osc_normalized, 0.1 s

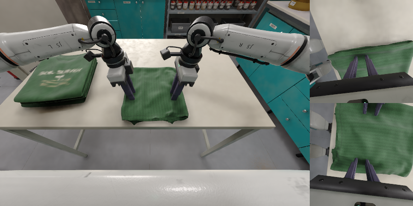R 466 -86 832, -1 14 -99, 100 3 0, 30. L 466 104 832, 0 -14 -99, 100 3 0, 30. Base. Head 0 55. Camera 142 0 1225, 57 0 -82, 0 -100 0

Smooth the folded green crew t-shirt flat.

[0.006, 0.000, -0.006, 0.000, -0.014, 0.000, 0.53, 0.000, 0.000, -0.007, 0.000, 0.000, 0.000, 0.54, 0.000, 0.000, 0.000, 0.000, 0.000]
